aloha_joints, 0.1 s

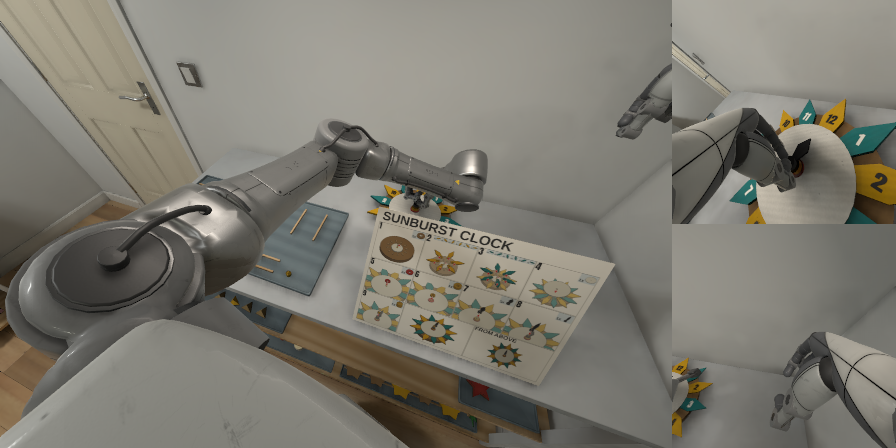R joints 99 53 -74 72 -98 71 -128, 759 -133 1264, 1 14 -99, 99 -10 0, 17, tips 16 28 122, 18 74 124, 7 47 80, -11 44 72. L joints 77 27 -89 69 61 -96 137, 757 168 920, 0 0 -100, -25 -97 0, 0, tips 19 -43 121, 20 -58 122, 7 -47 75, -11 -44 66. Torso joints 788. Base. Head 35 48. Camera 121 44 1484, 54 38 -75, 57 -82 0
[1.336, 0.463, -1.550, 1.200, 1.061, -1.681, 2.392, 0.00, 0.019, -0.043, 0.121, 0.020, -0.058, 0.122, 0.007, -0.047, 0.075, -0.011, -0.044, 0.066, 1.736, 0.924, -1.299, 1.252, -1.711, 1.237, -2.240, 0.16, 0.016, 0.028, 0.122, 0.018, 0.074, 0.124, 0.007, 0.047, 0.080, -0.011, 0.044, 0.072, 0.788, 0.000, 0.000, 0.000, 0.611, 0.841]

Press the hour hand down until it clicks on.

[1.331, 0.456, -1.553, 1.187, 1.059, -1.672, 2.387, 0.00, 0.019, -0.046, 0.120, 0.020, -0.056, 0.121, 0.007, -0.047, 0.072, -0.011, -0.045, 0.063, 1.735, 0.921, -1.300, 1.248, -1.711, 1.237, -2.243, 0.16, 0.016, 0.028, 0.122, 0.017, 0.073, 0.123, 0.006, 0.047, 0.080, -0.011, 0.043, 0.072, 0.787, 0.000, 0.000, 0.000, 0.613, 0.841]
